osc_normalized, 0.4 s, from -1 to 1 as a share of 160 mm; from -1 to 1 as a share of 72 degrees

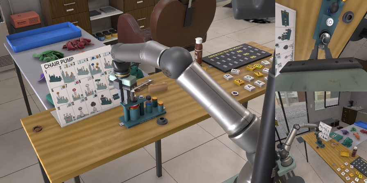R 652 161 122, 0 0 -100, -92 -40 -1, 20. Base. Camera -428 675 861, 76 -41 -51, -50 -86 -6

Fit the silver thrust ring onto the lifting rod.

[-0.035, -0.202, 0.343, 0.000, -0.001, 0.017, 0.59, 0.000, 0.000, 0.000]
